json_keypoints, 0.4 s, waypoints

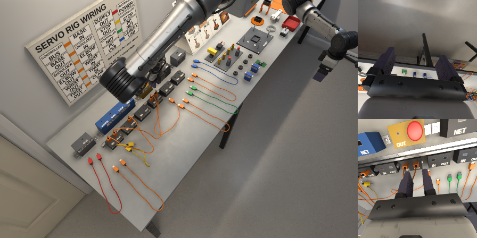R -187 -309 913, -10 0 -100, 0 100 0, 24. L 403 198 944, 0 0 -100, 0 -100 0, 94. Base. Camera 340 -798 1760, -32 40 -86, 79 62 0
{"right": {"points": [-175.4, -308.7, 1032.2, -187.1, -331.2, 912.8, -187.0, -286.9, 912.7]}, "left": {"points": [402.5, 197.6, 1063.8, 402.5, 140.7, 943.8, 402.5, 254.7, 943.9]}, "base": [0.0, 0.0, 0.000]}

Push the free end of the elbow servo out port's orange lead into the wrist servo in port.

{"right": {"points": [-98.7, -290.1, 1032.9, -147.1, -322.7, 923.1, -147.2, -257.4, 923.2]}, "left": {"points": [402.9, 197.5, 1063.7, 402.8, 140.5, 943.7, 402.9, 254.5, 943.7]}, "base": [0.0, -0.2, 0.000]}
